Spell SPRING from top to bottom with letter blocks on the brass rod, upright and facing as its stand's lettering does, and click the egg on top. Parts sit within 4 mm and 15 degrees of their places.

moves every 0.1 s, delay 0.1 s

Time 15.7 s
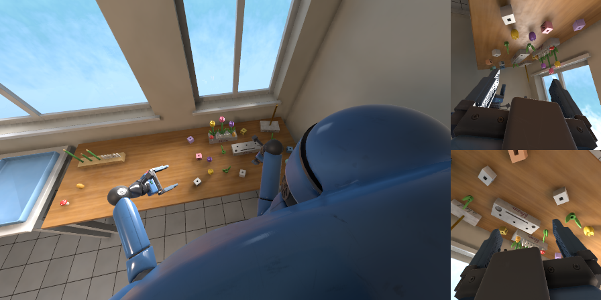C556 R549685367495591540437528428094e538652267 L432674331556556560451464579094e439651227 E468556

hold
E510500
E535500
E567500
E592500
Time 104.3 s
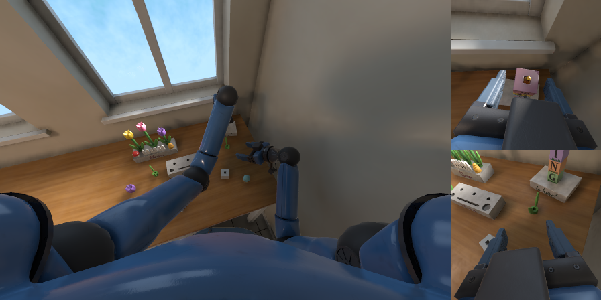C556 R520649352436557551562500578072e553652250 L498622408493567574600500509072e473626304 E500556

hold
R502501493 L500495493
R507503481499500499500 L500487482
R511505468 L494483471501500500500
R514508458499501498500 L481485463502501500500
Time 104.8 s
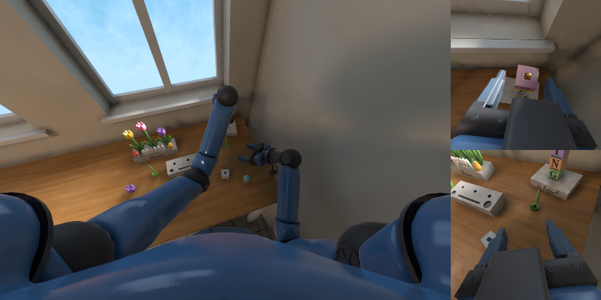C556 R521650348436558551562500578072e553652246 L498620404493567574600500509072e473627302 E500556

R515510454498502498500 L464491467502502500500
R514511454498501498500 L449500478503503500500
R512510461498501498500 L441506487504503500500
R510509470498501498500 L439508492504503500500
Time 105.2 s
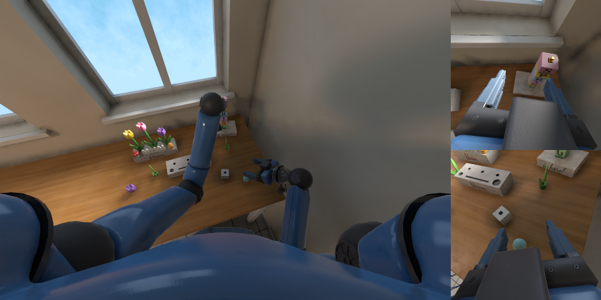C556 R527654331439560551564500577072e549650227 L486615392495564576600500506072e464635295 E500556

R507506480 L442507494504503501500
R503503491 L446506494503503501500
L453505495503502500500
L463504497502501500500
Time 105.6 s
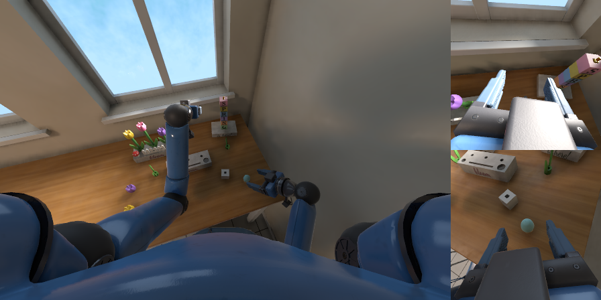C556 R531657319440563550564500576072e545647217 L457619388500559581600500501072e451642287 E500556

L476503498
hold
L499500500
hold
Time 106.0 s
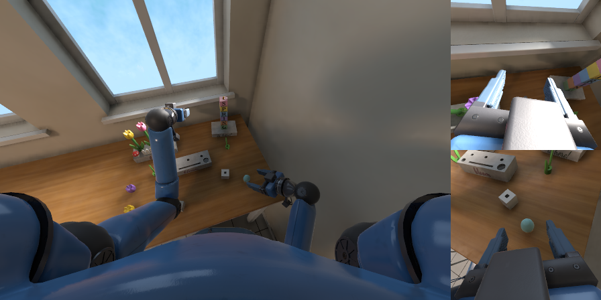C556 R531657319440563550564500577072e545647217 L446620387501558582600500499072e446644284 E500556

L500499500
R500499500
hold
L499500500
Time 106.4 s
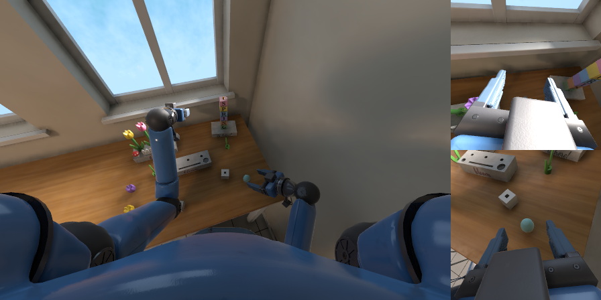C556 R531657319440563550564500577072e545647218 L446620387500558582600500500072e445644284 E500556

hold
hold
hold
R495510504
R489520509
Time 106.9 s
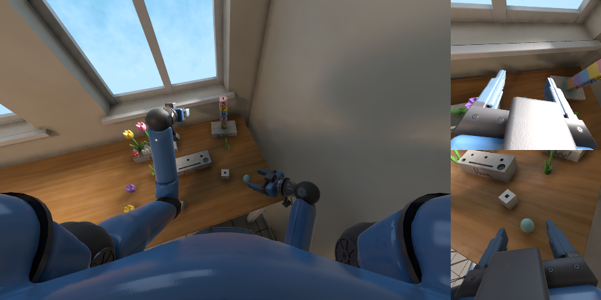C556 R531657320440563550564500576072e545647218 L446620387500558582600500500072e445644284 E500556

R486524512
R486525512
R487523510
R490518508
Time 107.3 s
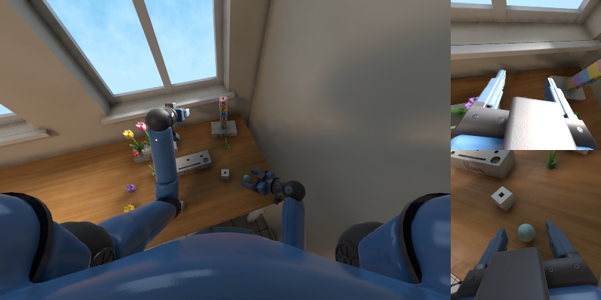C556 R525667324440563550564500577072e549647218 L446620387500558582600500500072e445644284 E500556

R495509504
hold
hold
R500500500
hold
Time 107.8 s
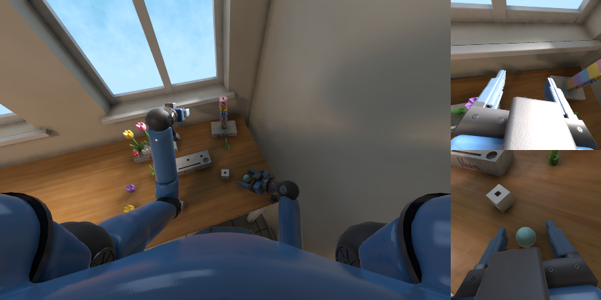C556 R523672327440563550564500576072e550648218 L446620387500558582600500500072e445644284 E500556

R500500500500500500460
R500499500500500500460
R500499500500500500460
R500500500500500500460
R500500499500500500460
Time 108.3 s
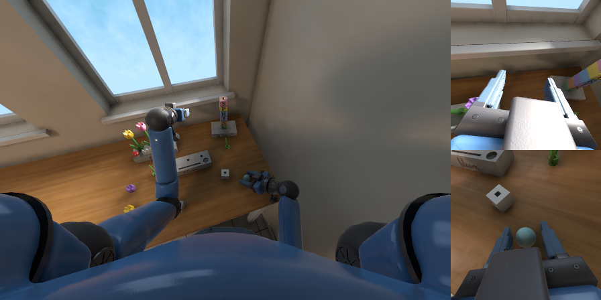C556 R523672327440563550564500576053e551648218 L446620387500558582600500500072e445644284 E500556

R500500499500500500461
R500500500
hold
R500492501
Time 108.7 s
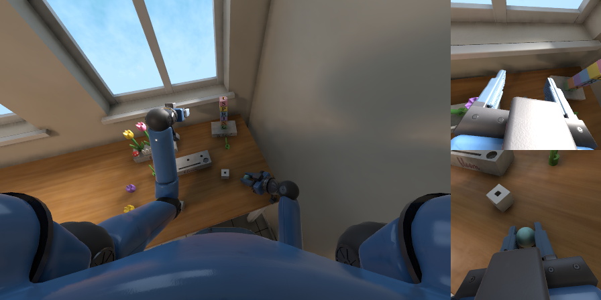C556 R523672326440563550564500576031e551648218 L446620387500558582600500500072e445644284 E500556

R499480502
R497469509500501500500
R494461520500502500500
R490459530500503500500
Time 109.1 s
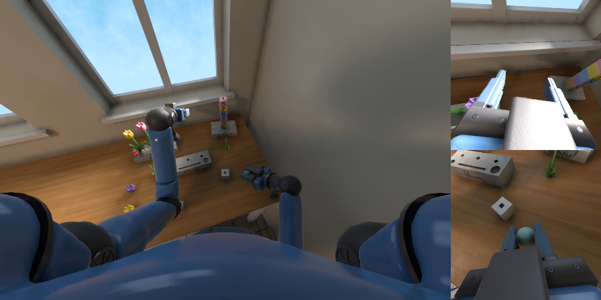C556 R522662330441563551565500576031e551649222 L446620387500558582600500500072e445644284 E500556

R488462538500505500500
R487464543500506500500
R486466545500507500500
R485467545500507500500
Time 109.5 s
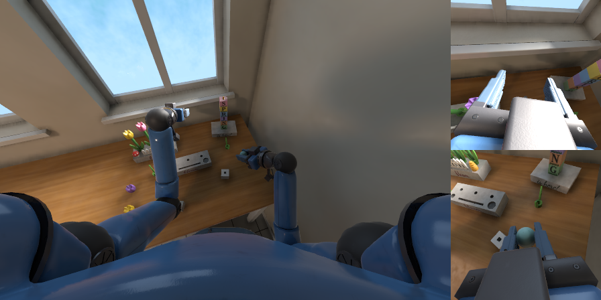C556 R516645347445563555571500570031e553652244 L446620387500558582600500500072e445644284 E500556

R485467545501507500500
R486467545501507500500
R486467545500507500500
R486467546500507500500
